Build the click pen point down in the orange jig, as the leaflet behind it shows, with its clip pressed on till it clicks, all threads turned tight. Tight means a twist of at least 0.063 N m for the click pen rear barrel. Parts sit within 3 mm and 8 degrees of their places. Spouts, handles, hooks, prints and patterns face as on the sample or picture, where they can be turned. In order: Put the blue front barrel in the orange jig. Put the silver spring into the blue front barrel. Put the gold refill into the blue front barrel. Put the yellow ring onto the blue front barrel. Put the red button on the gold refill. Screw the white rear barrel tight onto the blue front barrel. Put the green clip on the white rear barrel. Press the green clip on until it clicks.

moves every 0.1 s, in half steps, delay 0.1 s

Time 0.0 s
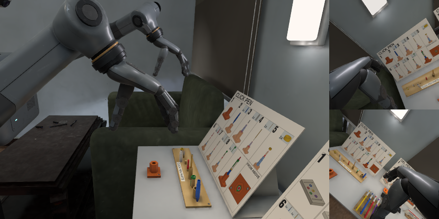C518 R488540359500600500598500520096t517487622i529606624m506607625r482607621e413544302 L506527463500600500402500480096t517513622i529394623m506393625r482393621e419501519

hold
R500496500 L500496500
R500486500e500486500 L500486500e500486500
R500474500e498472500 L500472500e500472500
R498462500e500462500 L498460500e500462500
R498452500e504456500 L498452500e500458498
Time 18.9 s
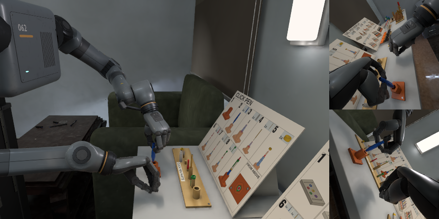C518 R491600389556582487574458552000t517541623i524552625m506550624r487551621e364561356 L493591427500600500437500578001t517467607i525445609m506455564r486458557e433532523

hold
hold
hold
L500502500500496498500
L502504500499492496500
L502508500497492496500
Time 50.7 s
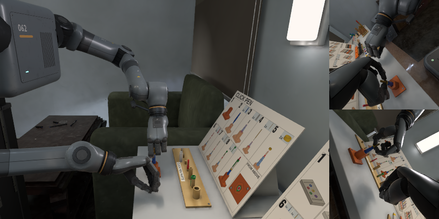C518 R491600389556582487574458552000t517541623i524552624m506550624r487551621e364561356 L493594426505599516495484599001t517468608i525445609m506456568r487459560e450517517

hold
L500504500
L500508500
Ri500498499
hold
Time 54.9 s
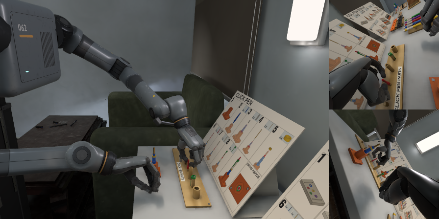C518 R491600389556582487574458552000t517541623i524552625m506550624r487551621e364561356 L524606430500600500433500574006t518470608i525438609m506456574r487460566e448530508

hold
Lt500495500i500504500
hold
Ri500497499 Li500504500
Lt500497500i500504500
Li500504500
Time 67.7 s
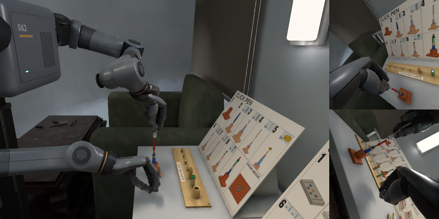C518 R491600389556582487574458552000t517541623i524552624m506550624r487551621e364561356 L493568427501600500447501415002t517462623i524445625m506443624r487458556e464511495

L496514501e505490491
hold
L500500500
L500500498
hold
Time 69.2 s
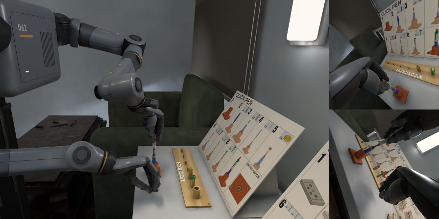C518 R491600389556582487574458552000t517541623i524552624m506550624r487551621e364561356 L493578426505600499450502414002t517462623i524445625m506443624r487458556e466506490

L500520500502500500500
L500520500
L500512500
L500504500
Lt501487495i499509496m500508496r500499500
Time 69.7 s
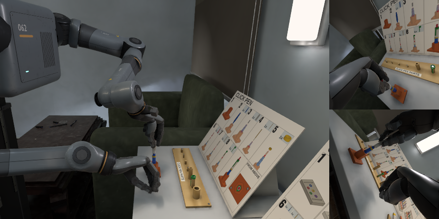C518 R491600389556582487574458552000t517541623i524552624m506550624r487551621e364561356 L493583426506600500450503414002t517462623i524445625m506443624r487458556e466509489

hold
hold
hold
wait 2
L500502502
hold
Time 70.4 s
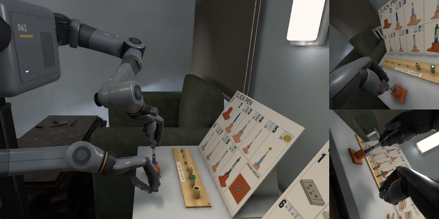C518 R491600389556582487574458552000t517541623i524552624m506550624r487551621e364561356 L493583426506600500450503414002t516463623i524446624m506443624r486457556e466509489

L500504500
L500504500
L500504500
L500504500501500504500
L500504500501500506500t502486496i499507498
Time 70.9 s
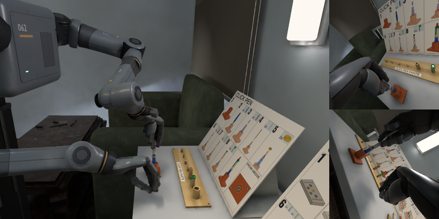C518 R491600389556582487574458552000t517541623i524552624m506550624r487551621e364561356 L493584426506600500450503414002t516463623i524446624m506443624r486457556e466509489

L502504500499500506500
L502504500499500506500
hold
L500502500500500502500
hold
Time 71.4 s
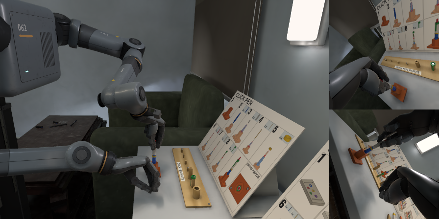C518 R491600389556582487574458552000t517541623i524552624m506550624r487551621e364561356 L493585426501600500450500414002t517463624i524446625m506443624r486457556e466510489

hold
hold
L500502500500548500500e502470526
L500502500500598500500
L496502503500618500500t502487495i500506497m500506497e491438568
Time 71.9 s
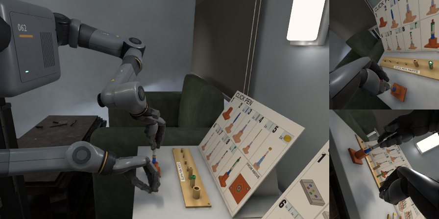C518 R491600389556582487574458552000t517541623i524552624m506550624r487551621e364561356 L493585426500600500438500421002t517463624i524446625m506444624r486457556e466507491

L496502503498620500500t502488496
L498502500498618500500e473442579
L498500500498618498500
L496500501498618498500e468448557
L498500502498620500500
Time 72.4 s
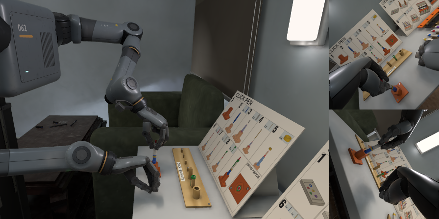C518 R491600389556582487574458552000t517541623i524552624m506550624r487551621e364561356 L493585426500600500402500519002t518463623i524445624m506444624r486457556e461492510

L498500502500620500500
L500500502498618500500
L500500500498618500500
L502498500498618500500e533456421
L502498500498618500500
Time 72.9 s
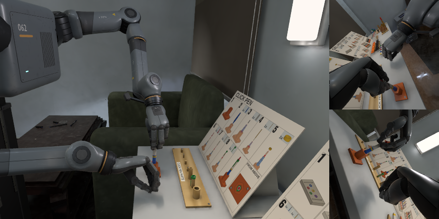C518 R491600389556582487574458552000t517541623i524552624m506550624r487551621e364561356 L492585426500600500474500597002t518463623i524445624m506444624r486457556e460477508

L500498502500618500500e531522431
L500498502500620500500e526552444
L500498502502618500500t500488496m500505498e524562440
L500500502502616500500
L500500500502618500500
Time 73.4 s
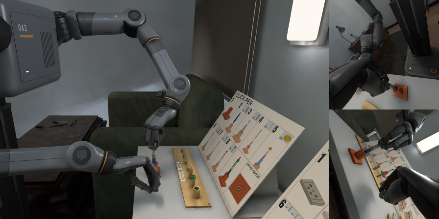C518 R491600389556582486574458552000t517541623i524552624m506550624r487551621e364561356 L493585427501600499575500566002t518463623i524445624m506444624r486457556e468483490

L499500496502618500500e509524408
L499500496502618500500
L498500498502618500500
L498500500502618500500
L498500500502618500500
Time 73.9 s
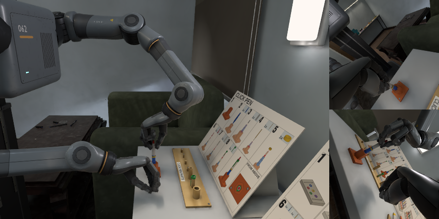C518 R491600389556582487574458552000t517541623i524552624m506550624r487551621e364561356 L493585426500600499593499463002t517463623i524445624m506443624r486457556e470488468

L498500500502610500500e493474467
L500500500502570500500
L500500500
L500500500500504500500
hold
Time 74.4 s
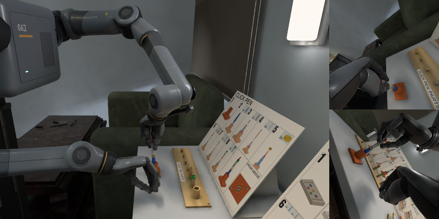C518 R491600389556582487574458552000t517541623i524552624m506550624r487551621e364561356 L493585426500600500542500409002t517463623i524445624m506443624r486457556e468483460

Lt500491498i500505499m500505498
L500500500500498500500t500497499i500502499m500502499
L500500500500494500500t500501500i500499500m500499500
L500500500500494500500t500501500
L500500500500494500500t500501500i500498500m500498500
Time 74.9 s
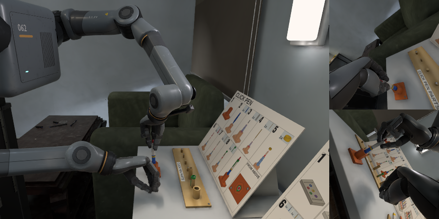C518 R491600389556582487574458552000t517541623i524552624m506550624r487551621e364561356 L493585426500600500544500410004t517464624i524444624m506443624r486457556e469483460

L498500500500492500500t500502500i500498500m500497500
L498500500500486500500t500506500i501493500m500494500r500501502
L500500500500448500500t500508500i501489500m500491500r500501505
L500500500500406500500i501492500m500494500r500503506
L500500502500388500500r500502506
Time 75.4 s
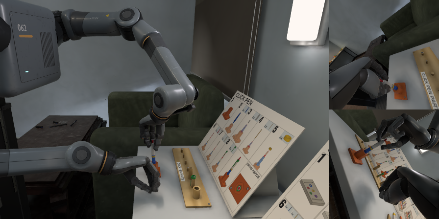C518 R491600389556582487574458552000t517541623i524552624m506550624r487551621e364561356 L492585426500600500562500421017t517470624i525437625m506436624r487458559e469486462

L500500502500386500500r500501505
L500498502500386500500
L498498500498386500500r500500502e496498589
L498498498498384500500
L498500500500384500500
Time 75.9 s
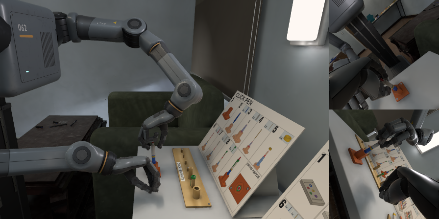C518 R491600389556582487574458552000t517541623i524552624m506550624r487551621e364561356 L492585426500600501599499516024t517473624i525433625m506433624r487460566e470491481

L498500500500384500500
L498498500498384500500
L498498498498384500500
L496500499500384500500
L495500497500384498500
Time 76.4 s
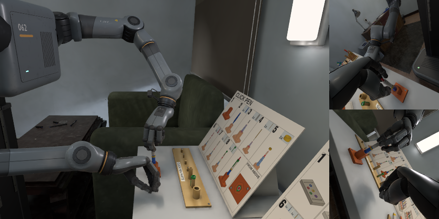C518 R491600389556582487574458552000t517541623i524552624m506550624r487551621e364561356 L492585427499600501530499595024t517473624i525433625m506433624r487460566e463486506

L497498494500384498500
L497498494500386498500e507436465
L499498496500384498500
L500500502500384498500e513508476
L499502504502384500500e515548490
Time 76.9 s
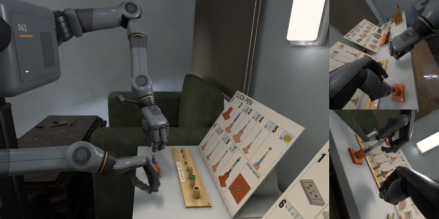C518 R491600389556582487574458552000t517541623i524552624m506550624r487551621e364561356 L492585425499600499429500571024t517473624i525433625m506433624r487460566e462472504

L495504507504384501500
L494502503504386501500e529540435
L495500497504386499500
L497498494504384499500e523550430
L496500499504384499500
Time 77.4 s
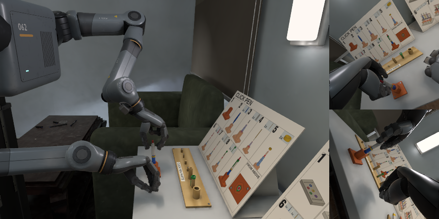C518 R491600389556582487574458552000t517541623i524552624m506550624r487551621e364560356 L492585426500600499405499470024t517473624i525433625m506433624r487460566e467484493

L496498501504394499500e509546446
L496498499502434502500
L497498496502476502500
hold
hold
